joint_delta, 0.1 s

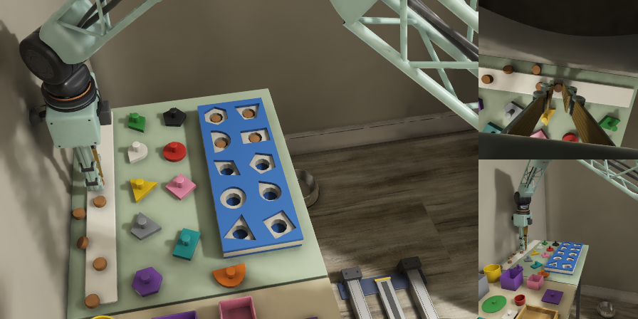R joints 34 56 77 3 44 -36, 836 -517 821, 7 0 -100, 0 -100 0, 23. Torso joints 92. Camera 639 133 1644, -11 -61 -79, -98 19 0

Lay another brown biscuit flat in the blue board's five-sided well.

R501493506500501499499
